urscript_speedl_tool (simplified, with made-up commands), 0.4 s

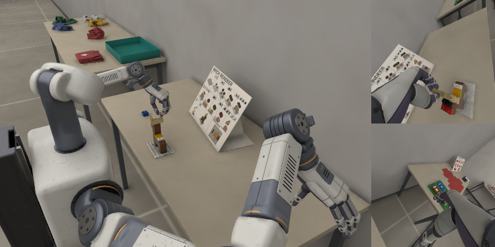R 292 525 455, 0 100 0, 80 0 -60, 96, tips 15 -12 123, 21 106 124, 4 106 125, -13 107 122, -28 104 102. L -129 668 1177, 2 100 1, -94 1 33, 8, tips 15 -35 124, 24 -57 125, 6 -59 125, -10 -42 56, -22 -42 51. Base. Camera 853, -1 53 85, 100 2 0

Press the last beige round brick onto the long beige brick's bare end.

right: speedl(in_tool([0.000, 0.000, 0.000, 0.00, 0.00, 0.00]), a=5)
right: rq_move(0)
right: set_thumb([0.000, 0.000, 0.000])
right: set_index([0.000, 0.000, 0.000])
right: set_middle([0.000, 0.000, 0.000])
right: set_ring([0.000, 0.000, 0.000])
right: set_little([0.000, 0.000, 0.000])
left: speedl(in_tool([0.001, -0.001, 0.004, 0.00, 0.00, 0.00]), a=5)
left: rq_move(255)
left: set_thumb([0.000, 0.000, 0.000])
left: set_index([0.000, 0.000, 0.000])
left: set_middle([0.000, 0.000, 0.000])
left: set_ring([0.000, 0.000, 0.000])
left: set_little([0.000, 0.000, 0.000])
set_base([0.000, 0.000, 0.000])
